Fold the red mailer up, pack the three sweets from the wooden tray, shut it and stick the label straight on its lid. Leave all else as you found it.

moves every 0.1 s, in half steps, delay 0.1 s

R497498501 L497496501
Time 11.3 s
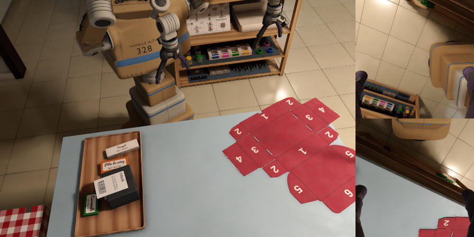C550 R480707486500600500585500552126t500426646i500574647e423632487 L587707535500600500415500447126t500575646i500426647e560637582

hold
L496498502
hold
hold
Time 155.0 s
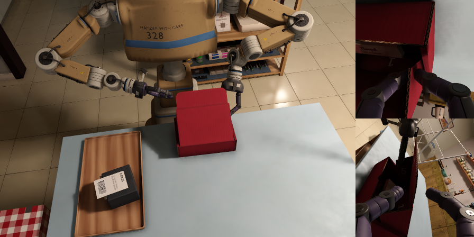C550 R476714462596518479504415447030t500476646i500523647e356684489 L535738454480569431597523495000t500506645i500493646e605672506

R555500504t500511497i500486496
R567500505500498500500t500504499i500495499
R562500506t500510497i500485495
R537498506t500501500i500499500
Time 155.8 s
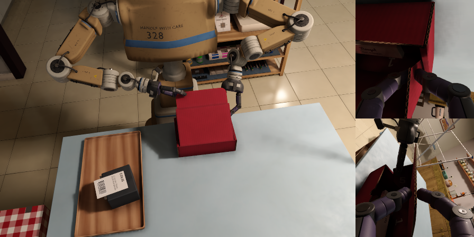C550 R490714462596518480505415447009t500486644i500512645e368688481 L535738454480569431597523495000t500506645i500493646e605672506

Rt500503501i500502501
Rt500506500
Rt500506500
Rt500506500
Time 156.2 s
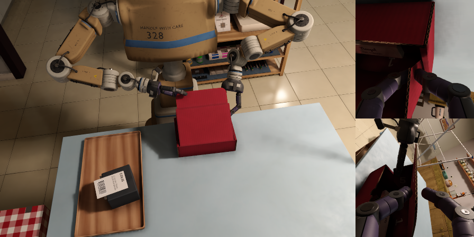C550 R490714462596518480505415447010t500490646i500517647e368688481 L535738454480569431597523495000t500506645i500493646e605672506

Rt500502499i500495499
Rt500509495i500484494
Rt500516490i500473487
Rt500520488i500470483
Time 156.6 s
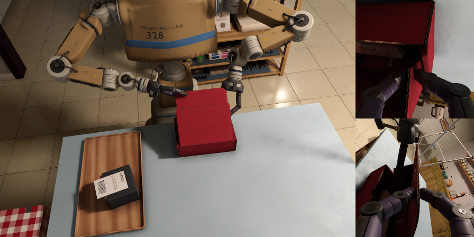C550 R490714462596518480505415447000t500495645i500511645e368688481 L535738454480569431597523495000t500506645i500493646e605672506

Ri500472484
Rt500519489
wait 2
Ri500472484 Lt500487494i500527484
R498498503 Lt500495498i500510495
R497500505497500501500 Lt500501500i500499500
Lt500503500i500497500
R498500503 L499496504502502501500t500501500i500500499
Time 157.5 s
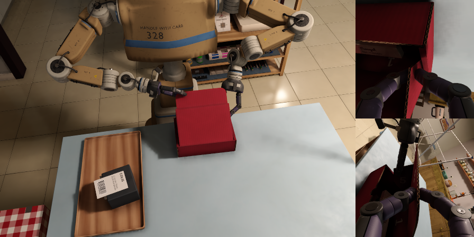C550 R490715462596518479505415448000t500496644i500510645e368689481 L535738453480570431597523495000t500507645i500491647e605672506

R499502504 L502488518512506508500t500502500i500499500
R498502506 L505478535522510517500t500509500i500491500
R498502506498500499500 L506474545530512520500t500516500i500487501
R498502506 L512474542528512519500t500508500i500495500
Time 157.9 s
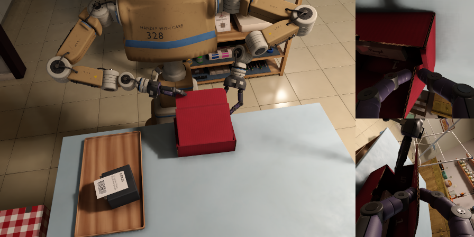C550 R490715463596518479505415448000t500496644i500510645e368689481 L536736459470574440594532493012t500514645i500486646e609669511

R499502504 L537476530524514514500t500512500i500487500
R499502504499500502500 L564476517518518510500t500520501i500478500
R499502504497500501500 L577474497511518505500t500522500i500475500
R499502504 L574472478509520504500t500515500i500483500
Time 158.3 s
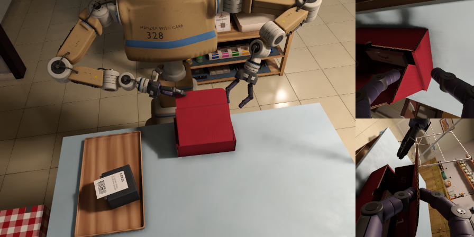C550 R490716463596518479505414449000t500496644i500510645e368690482 L545731464458579456590542489051t500535646i500467647e616663526

R498502503 L544470446508522503500
R498502503 L510470417509522501500
R498502503 L488470400509522501500
R498502503497500501500 L476470401509520501500
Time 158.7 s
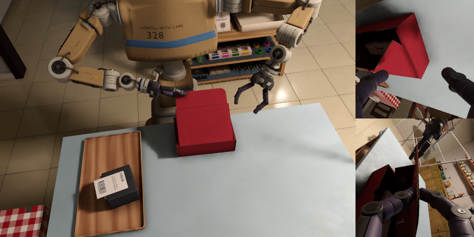C550 R490717464596517479504414450000t500496644i500510645e368691482 L553725451450581469586545477073t500545646i500456647e615661524

L454480422507516500500e441476399
R499500502500500500500 L431490441506514502500
L413500457504514501500
L402506467504514501500
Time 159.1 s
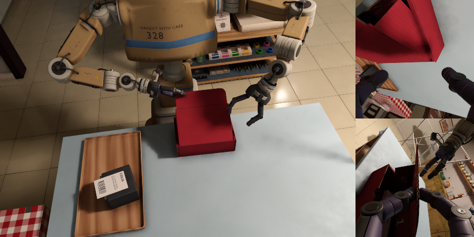C550 R490717464596517479504413450000t500496644i500510645e368691482 L542722435445581480582548469073t500545646i500456647e603657502

L395506469504512501500
L395506469504512501500
L395506469503512502500
L398508469503514502500
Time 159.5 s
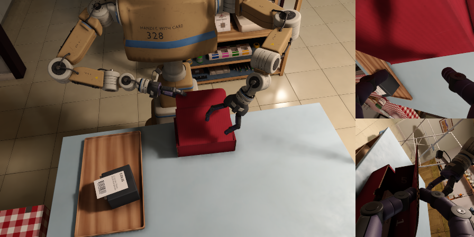C550 R490717464596517479504413450000t500496644i500510645e368691482 L519724428443581490578550463073t500545646i500456647e586657487

L399510470504514501500
L406518474504512501500
L437548489
L474572506
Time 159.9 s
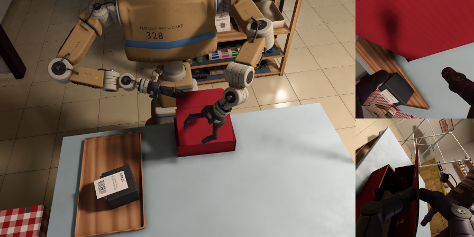C550 R490717464596517479504413450000t500496644i500510645e368691482 L499728422441581499574553457073t500545646i500455647e561658477

L496560517497500501500
L502526518
L503506514
hold
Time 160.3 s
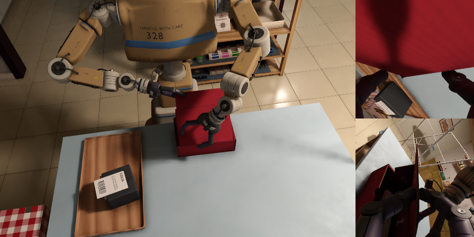C550 R490717464596517479504413450000t500496644i500510645e368691483 L497739424441581498574552457073t500545646i500455647e559666476

hold
hold
R501502503486500500500
R501504503472500498500
R501506503468500497500
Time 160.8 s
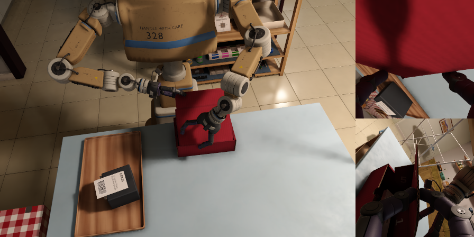C550 R490717464596516479504412453000t500496644i500510645e368692483 L497739424441581498574552457073t500546646i500455647e560666477

R501506503468500497500
R501506503466500496500
R502504501466502496500e508518506
R502506501465502498500
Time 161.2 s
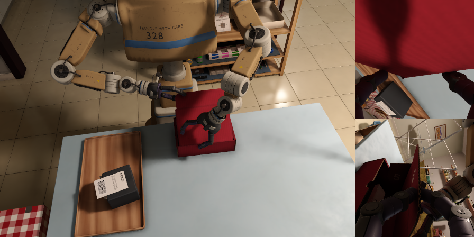C550 R490718464597508476502403475000t500497644i500510645e368697485 L497739424441581498574552457073t500546646i500455647e560666477

R502506501465500498500
R502512501465500498500
R503518499466502496500i500470483
R501522498466502496500
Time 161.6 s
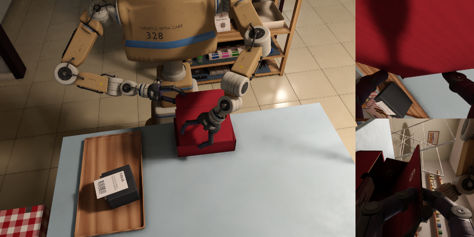C550 R489720465597500475500400499000t500497644i500511645e369700487 L497739424441581498574552456074t500546646i500455647e560666477

R502524497465502498500
R501536491467502499500
R502546487472502498500t500517490i500469481 Lt500497501
R504544481483502500500 Lt500495501
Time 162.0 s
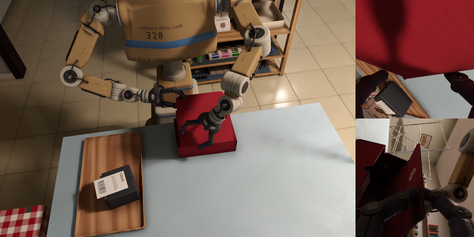C550 R490725465597492476497403523000t500498644i500511646e372706489 L497739424442581497574551456077t500549646i500455647e560666476

R504534476492502502500e525512495 Lt500493501
R504520476
R504508481500502500500t500513493i500477488 Lt500492500
R503502488509504501500t500505498i500491497 Lt500492500
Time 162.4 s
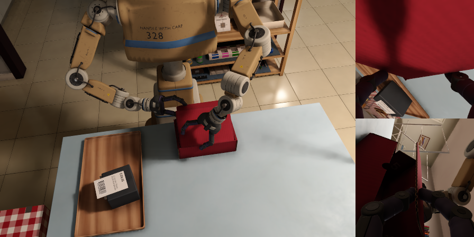C550 R490733462597489477497405531000t500497644i500511645e377709490 L497739424442581497574551456077t500549646i500455647e560665476

R503500492516506501500t500499499i500501500 Lt500495500i500502500
R503502495523508501500t500497499i500502500 Lt500493500i500509500
R503504495528508502500t500500499i500499500 Lt500490500i500515499
R503502495530510501500t500499500i500499500 Lt500488499i500516498
